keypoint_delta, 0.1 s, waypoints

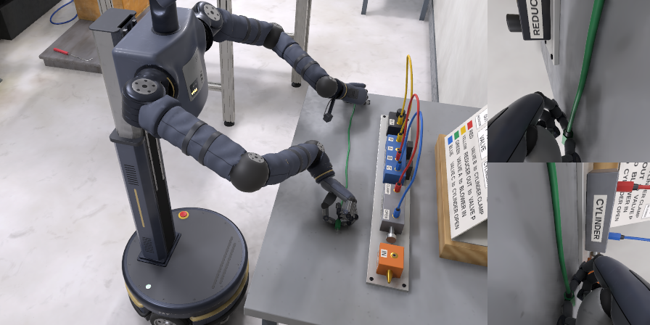R 252 1055 874, -19 64 -74, 97 -1 -25, 5, tips 17 32 106, 18 60 108, 7 43 74, -10 40 66, -21 39 59. L 405 1055 1477, 19 65 74, -97 0 25, 5, tips 17 -32 106, 18 -59 107, 6 -44 73, -10 -40 65, -21 -39 59. Base. Camera 1057, -1 68 74, 100 1 0

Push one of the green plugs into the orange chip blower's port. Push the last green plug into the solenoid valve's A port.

R500502499504500500494500502t502512494i503488493m500500498r500500498l500500498 L502501500502500498493500501t502485493i503514492m500500498r500500498l501500497 B500500499
